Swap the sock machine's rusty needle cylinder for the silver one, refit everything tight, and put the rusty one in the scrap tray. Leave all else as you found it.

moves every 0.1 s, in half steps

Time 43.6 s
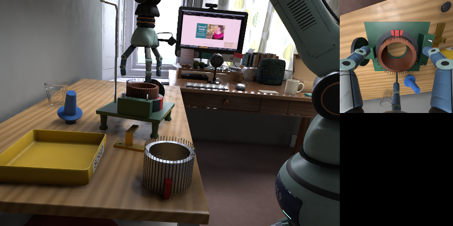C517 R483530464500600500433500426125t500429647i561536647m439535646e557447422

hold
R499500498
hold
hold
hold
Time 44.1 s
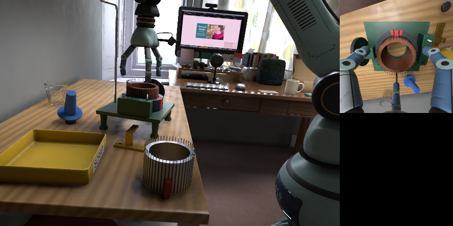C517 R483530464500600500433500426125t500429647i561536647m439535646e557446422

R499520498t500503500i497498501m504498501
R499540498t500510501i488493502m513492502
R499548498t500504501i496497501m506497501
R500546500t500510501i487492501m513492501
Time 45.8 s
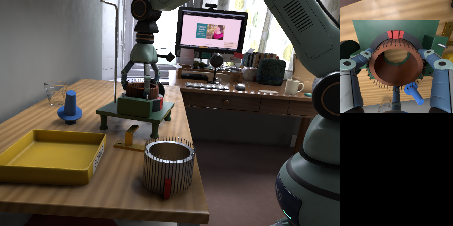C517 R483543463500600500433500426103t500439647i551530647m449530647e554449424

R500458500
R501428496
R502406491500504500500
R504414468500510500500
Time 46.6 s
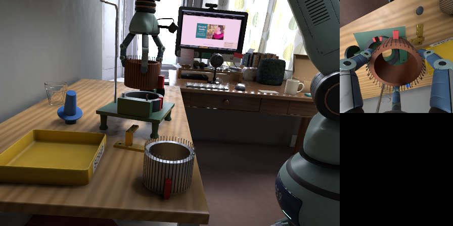C517 R484520443500600501423500436103t500439647i551530647m449530647e564440413

R466504373498524501500
R449506379498524501500
R433506383498526501500
R421508391498528501500
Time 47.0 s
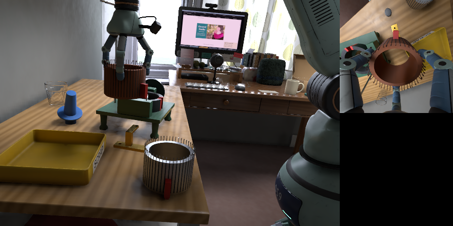C517 R475522420500600501414500449103t500439647i551530647m449530647e558443407

R413512399498526501500
R407524409498526501500
R401536417499524502500
R409554431501522502500
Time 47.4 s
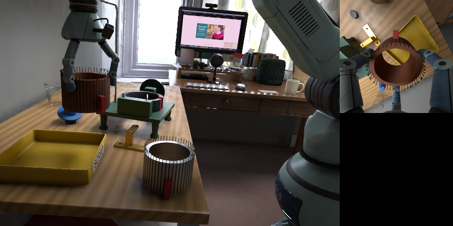C517 R453527396501600500405501469103t500439647i551530647m449530647e540459400

R423574446501522502500
R447576467499520502500
R471566485499516502500
R489542497499510502500
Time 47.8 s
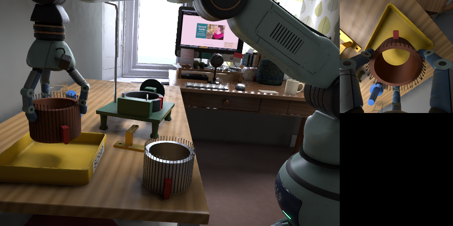C517 R442541388500600501402501483103t500439647i551530647m449530647e528476396

R498516501
R501500502
R501496502500500500500
hold
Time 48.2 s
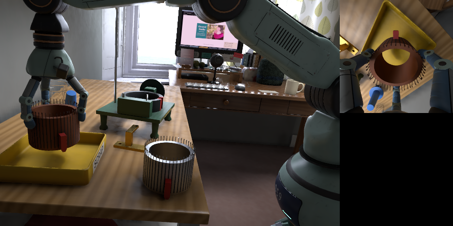C517 R441546388500600500401500486103t500439647i551530647m449530647e527477396

hold
R504512499
R506528498498500499500
R504534499
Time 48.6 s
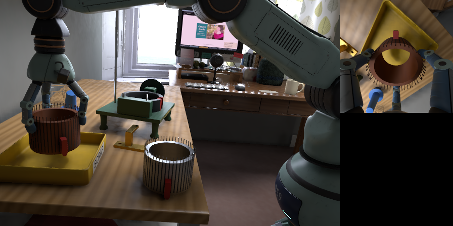C517 R441548388500600500401500486103t500439647i551530647m449530647e527477396

R502534499
R502532499
R502526499
R500518500
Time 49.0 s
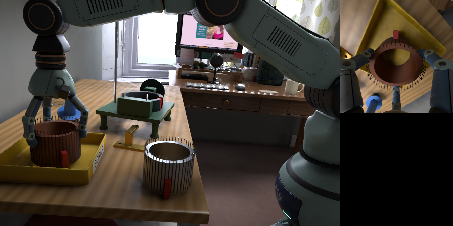C517 R441557388501600499401500486103t500439647i551530647m449530647e526478396

R502512499
R502506499
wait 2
R500496500
hold
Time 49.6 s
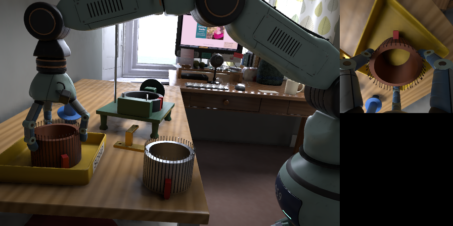C517 R442558388500600499401500486103t500439647i551530647m449530647e526478396

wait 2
R500500500t500525499i469481495m533480494
R501504502t500510501i487492500m514491500
R501504502499502498500t500499500i501500500m499500500
Rt500497500i502501500m497501500
Rt500496499i503502500m496502500
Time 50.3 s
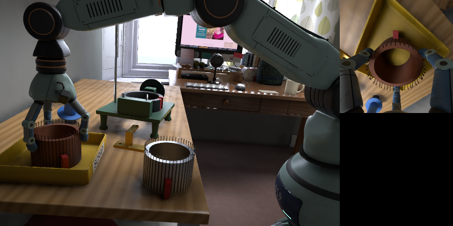C517 R442559388501600499401501487109t500436647i554531647m447531647e526479396

R500500500500498500500t500491500i508505500m491505500
R500474500t500493500i509505500m492504500
R502446499500500500500t500496500i505503499m495502499
R516432498500506500500t500501500
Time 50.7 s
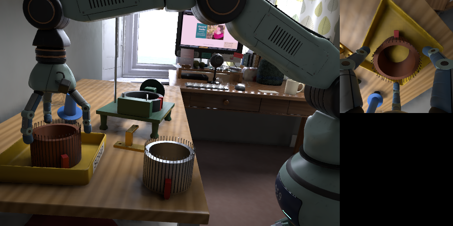C517 R442551388501600499401501487125t500429647i561536647m440535647e527477396

R533430493500514500500t500501500m499500500
R573442486500522500500t500499500m499501500
R611458482500528500500t500499500
R631472479500532500500
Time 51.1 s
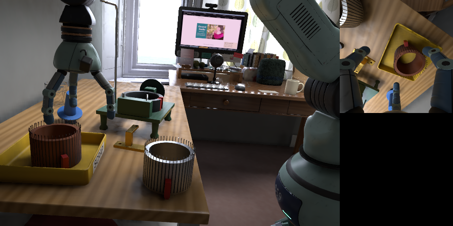C517 R460540384500600499400500504126t500429647i561535646m439535647e540458396

R635480478502536499500
R635484478501536498500
R635484478499536498500
R633488479499534498500
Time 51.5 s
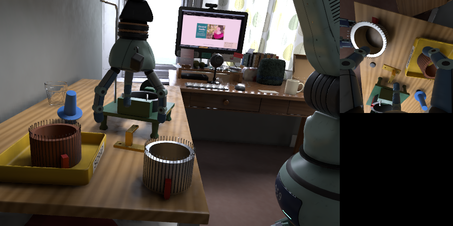C517 R485537380499600500404499528126t500429647i561535646m439536647e564440397

R627494480499532498500
R599516484499528498500
R565536489499522498500
R531550494499514498500
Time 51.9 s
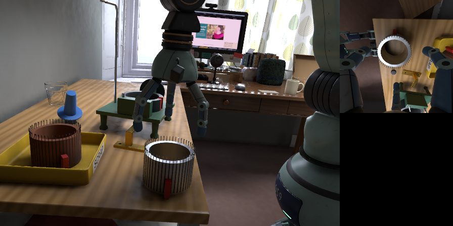C517 R508541376499600500412499548126t500429647i561535646m439536647e579433399

R510552497
R502534499
hold
R500500500
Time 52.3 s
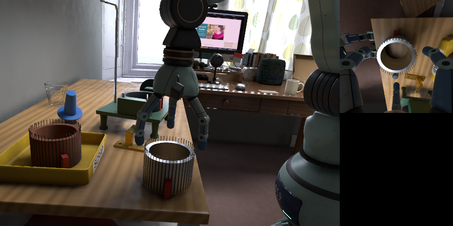C517 R508547376500600500413500549126t500429647i561535646m439536647e576434398

hold
R500504500
R500520500
R502538499
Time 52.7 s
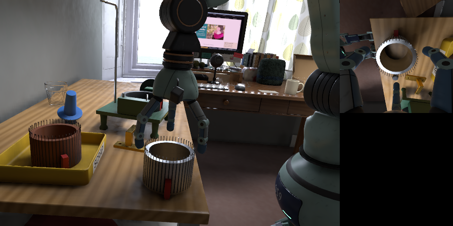C517 R508550376500600500413500549126t500429647i561535646m439536647e575435398

R502546499
R500544500
R500534500
R500522500t500507500i494497500m505497500
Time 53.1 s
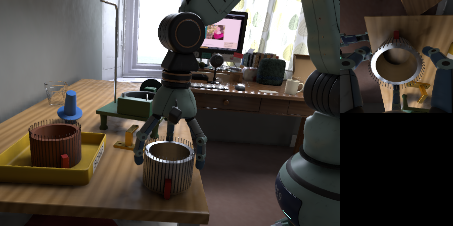C517 R508559376500600500413500549125t500429647i561535646m439536647e570437396

R500510500t500513500i489494500m510494500
R500502500i489494500m510494500
Rt500507500i490494500m510494500
Rt500498501i493496501m505497501
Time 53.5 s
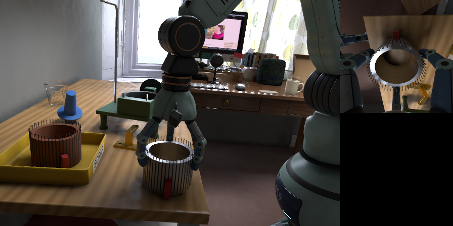C517 R508560376500600500413500549107t500439647i553531646m447531647e569437396

Rt500510501i479487499m520488499
Rt500522500i465480495m534481496
Rt500528498i462478492m538479493
hold
R500496500
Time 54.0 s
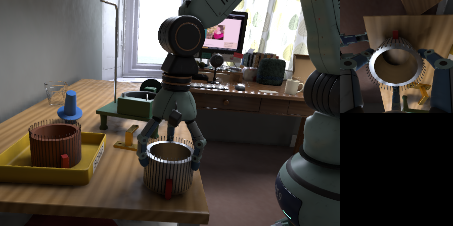C517 R508559376500600500413500549103t500439647i551529647m448529647e569437396

R500474500
R500446500
R500412500
R500382500
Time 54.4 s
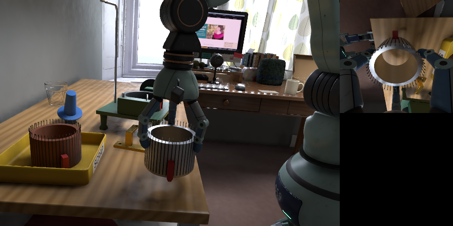C517 R508546376500600500413500549103t500439647i551529647m448529647e575435398

R498372501
R497380505500496500500
R490408525500486500500
R485442552501474498500
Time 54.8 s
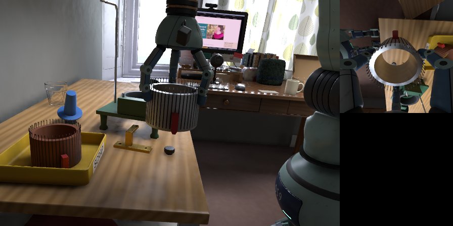C517 R508525378499600500410500545103t500439647i552529647m449529647e586431402

R473466584501466498500
R465482609500460500500
R463492622500454500500
R463496624502450499500
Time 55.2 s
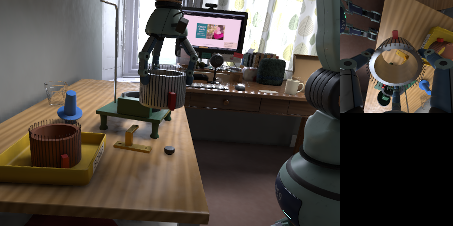C517 R500520403500600499401500512103t500439647i552529647m449529647e584431403

R463498622502448501500
R463498624502446501500
R463498622502446499500m536478493
R463498622502446499500
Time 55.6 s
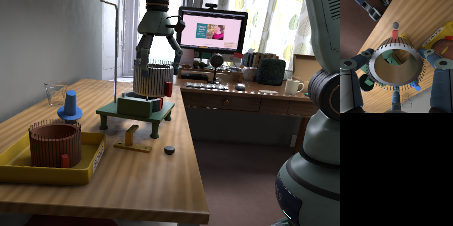C517 R493520426500600499403500477103t500439647i552529647m448529647e575435407

R461498624500448500500
R462500620501450502500
R466506613502454501500
R469514601502458501500
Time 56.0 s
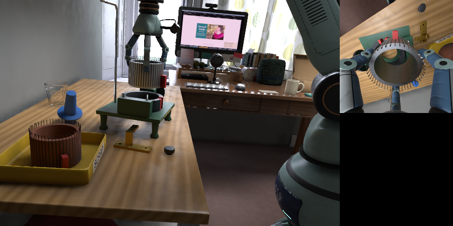C517 R485521455500600499421500439103t500439647i551529647m448529647e563441416

R478526570502464499500
R486532541502470499500
R494520516502482501500
hold
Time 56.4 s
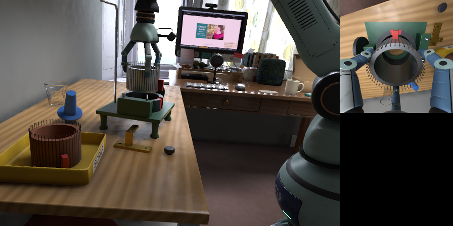C517 R483527463500600500433500426103t500439647i551529647m448529647e557446422

hold
hold
R500498500
hold
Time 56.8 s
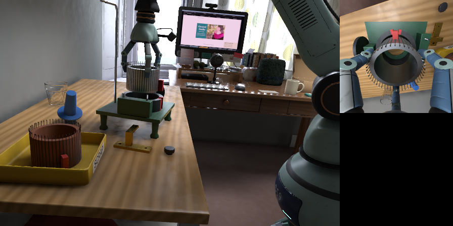C517 R483527463500600500433500426103t500439647i551529647m448529647e557446422

hold
hold
R502510499498502501500
R502522499
R502528499
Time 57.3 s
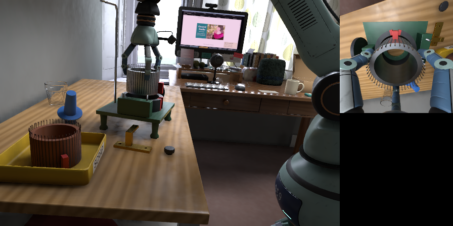C517 R483530463500600499432499427103t500439647i551529647m448529647e557446422

R502524499
R502526499
R502528499
R500528500
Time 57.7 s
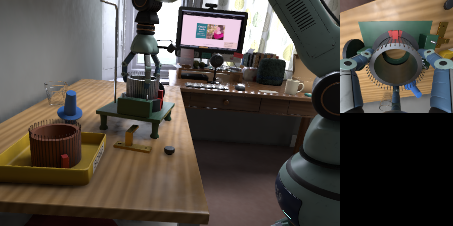C517 R483537463500600499432499426103t500439647i551529647m448529647e556447423

R500526500
R500520500
R502514499
R502508499
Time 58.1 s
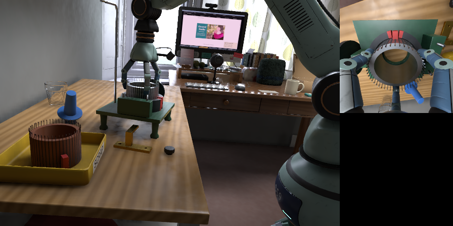C517 R483542463500600499432499426103t500439647i551529647m448529647e554449424

R502504499
hold
R500500500
hold
hold
R500496500i464478492
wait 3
R500502500t500516500i477487498m522486498
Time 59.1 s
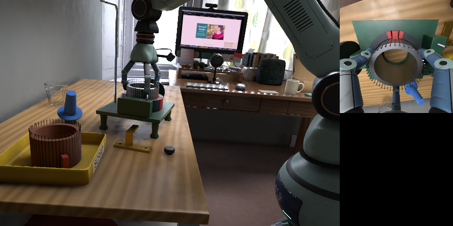C517 R483542463499600499432499427103t500439647i552528647m448529647e554449424

R500504500500502500500t500503500i496498500m504498500
Rt500498500i501501500m499501500
Rt500497500i503502500m497502500
Rt500493500i507504500m494504500
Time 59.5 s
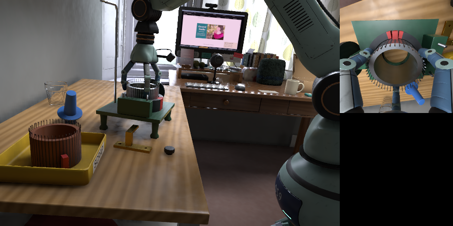C517 R483543463500600499432499427110t500436647i554530647m446531647e554449424

R500498500t500491499i509506500m491505500
R500476500500498500500t500495500i506504500m494504500
R499454498500500500500i502502500m498502500
R501442489500506500500t500501500
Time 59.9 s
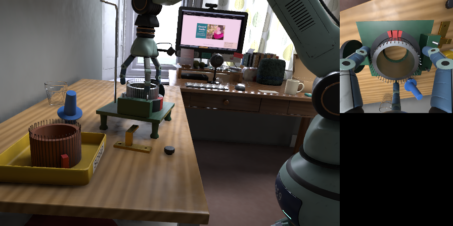C517 R483536463500600499431499427125t500429647i561535647m439535647e555448423

R500440475500512500500t500511500i495498500m505498500
R496458439499518498500t500514500i490494500m510494500
R493478406499524498500t500510500i490494500m510494500
R493494384500530500500t500505500i490494500m510494500
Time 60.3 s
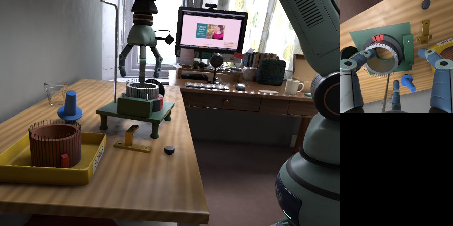C517 R482529447500600500421500439102t500442647i552529647m449530647e559444417

R494506379500532500500t500502500i490494500m510494500
R495520381500532500500t500503500i490494500m510494500
R493532388500532500500t500506500i490494500m510494500
R494548410500528500500t500508500i489494500m510494500
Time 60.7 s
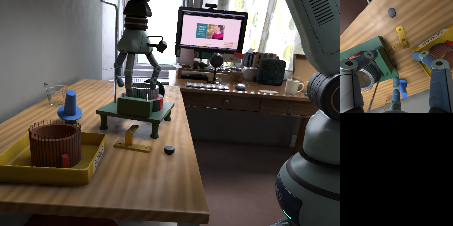C517 R480534423500600501409501459081t500447647i540523647m460523647e561441409

R497566436498522501500t500509500i489494500m511494500
R499582467498514501500t500509500i489494500m511494500
R501590487t500512500i489494500m511494500
R501578498t500512500i491495500m509495500
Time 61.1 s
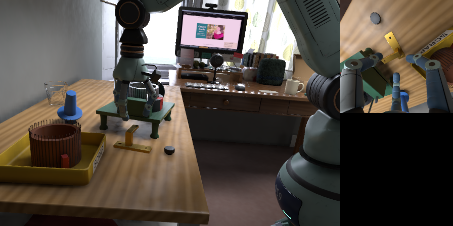C517 R480549416500600500405500467057t500457647i529516647m471517647e556445407

R501556502t500512500i495497500m505497500
R501528502t500512500i497498500m503498500
Rt500507498i490495497m510494497
R500500500t500505500i499499500m501499500
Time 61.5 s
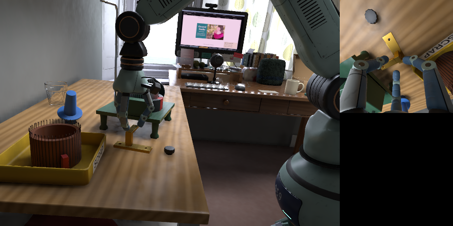C517 R480557416500600500405500467033t500472646i520511646m480511646e553447407

Rt500502500
hold
hold
R500498500
hold
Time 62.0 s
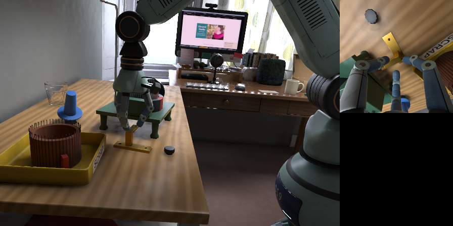C517 R480557416500600500406500467036t500474647i522512647m478513647e553447407

hold
hold
R499512498t500502499i497499499m504498499
R501526498t500507497i491495496m509495496
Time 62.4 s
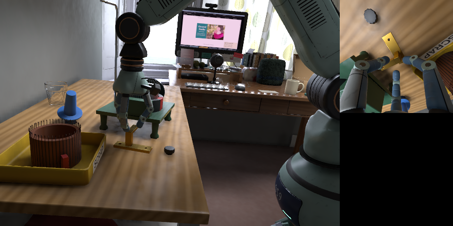C517 R480559416500600500406500467033t500475646i521512646m479512646e552447407

R501534498t500503499i496498498m504498498
R500532500t500507498i492495496m508495496
R500524500t500499501i500500501m500500501
R500514500t500503499i495497499m505497499
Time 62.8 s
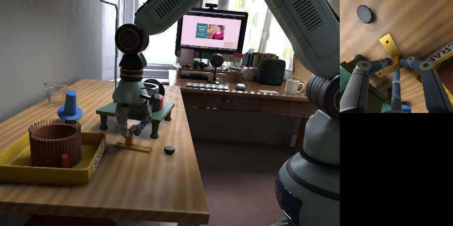C517 R480564416500600500405500467021t500479645i516509644m485509644e550450407

R502508499t500506497i491495496m509495496
Rt500510496i488493493m513493493
Rt500507497i489494494m511494494
Rt500504499i494497498m507497497
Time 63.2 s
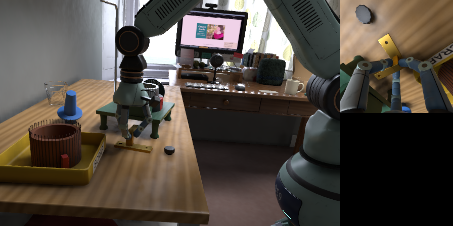C517 R480565416500600500405500467016t500482644i513507643m487507643e549450407

hold
hold
R498474501i493497497
R498444501
R500410500t500505498i492497496m508496496
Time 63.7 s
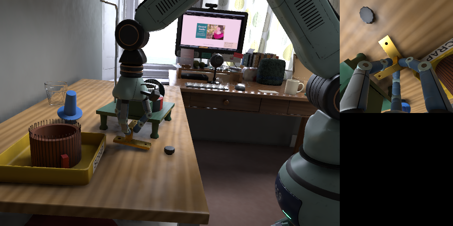C517 R480560416500600500406500467016t500482644i513507644m487508644e552448407

R501382502
R498372507t500507497i490496495m509495495
R496372516500502500500t500508496i489495494m511494494
R494386533t500509496i488495494m512493494
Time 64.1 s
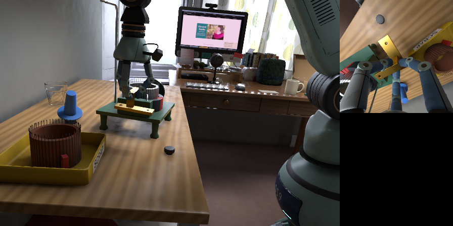C517 R480534417500600500405500468015t500482644i513507644m487507644e561441407

R493402552t500508496
R490438577
R486474595499502498500
R488510586
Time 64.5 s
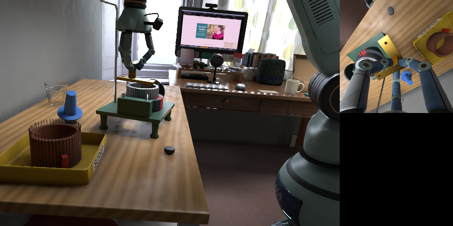C517 R479519430500600500405499468015t500483644i513507644m487507644e561442411

R491534567
R497546536
R499548511
R500530500
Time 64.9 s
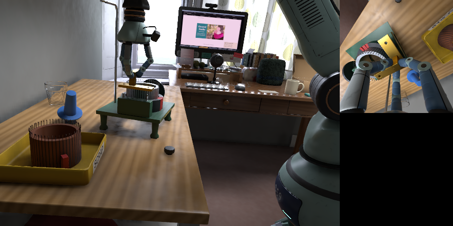C517 R477528442500600499405500469015t500483644i513507644m487507644e557445415

hold
hold
hold
hold
